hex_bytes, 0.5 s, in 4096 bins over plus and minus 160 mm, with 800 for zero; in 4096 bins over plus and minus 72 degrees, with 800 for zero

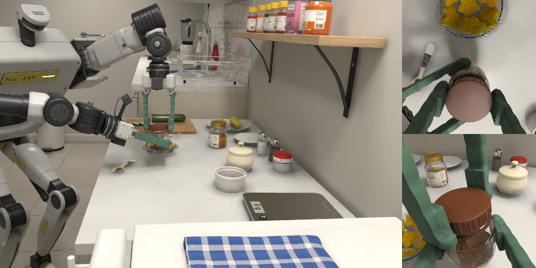R -117 346 1114, 80 39 45, 53 -13 -84, 61. L -121 295 1120, 2 99 -14, 100 -3 -6, 58. Camera 1188, 1 27 96, 100 -4 0

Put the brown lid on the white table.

8007FF80180080080094B8007FC7E98058042879B2
